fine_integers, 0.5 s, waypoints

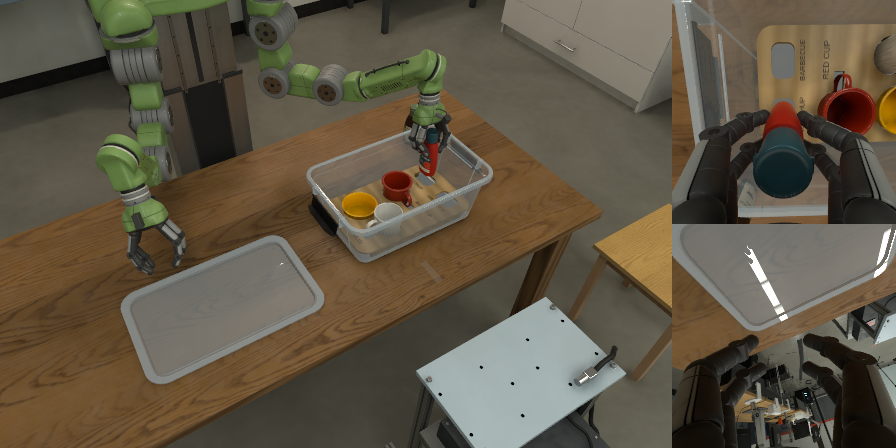R 583 -342 990, 49 1 -87, 35 91 21, 49, tips 19 -35 147, 18 29 146, -18 30 146, -18 -29 146. L 486 493 907, 21 -2 -98, -5 -100 0, 27, tips 19 21 146, 18 -23 146, -18 -23 146, -18 22 146. Base. Camera 1461 -409 1939, -60 35 -72, 51 86 0
58289,-34198,99028,5462,25808,1553,4892,1856,-3547,14667,1842,2945,14628,-1842,2951,14647,-1842,-2940,14621,48592,49319,90693,31122,-832,3363,2744,1853,2065,14603,1842,-2278,14632,-1842,-2329,14632,-1842,2181,14603,0,0,0

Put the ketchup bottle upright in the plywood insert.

58172,-36034,99071,5108,25720,1271,4703,1856,-3204,14732,1842,3119,14692,-1842,3127,14710,-1842,-3147,14684,48477,49122,89085,31182,-768,3249,1263,1787,506,14033,1942,122,13732,-1742,71,13732,-1742,81,13803,2,-4,-2
